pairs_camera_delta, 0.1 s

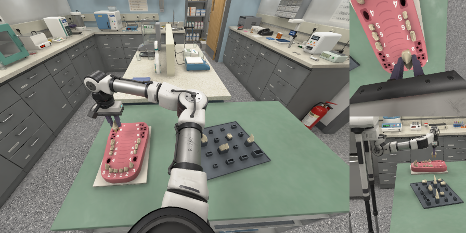R -286 37 641, 1 75 67, -100 2 -1, 23. Base. Head -3 42. Camera 609, 0 -74 -67

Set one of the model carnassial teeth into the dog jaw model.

position x=-37 y=+14 z=+19 rotation rx=+0.4 ry=-2.1 rz=-1.1 grip=-23 | head pan=+0.1 tilt=+0.0
